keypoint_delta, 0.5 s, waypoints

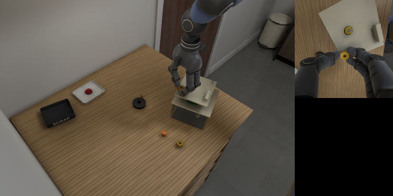R 144 579 584, 0 100 0, 59 0 -81, 15, tips 0 -20 176, 15 17 178, -15 18 178. Base. Camera 754, 2 74 67, 100 -3 0

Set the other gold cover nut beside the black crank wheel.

R499499498499501471499501528t500508497i500495498m500494498 B500500500
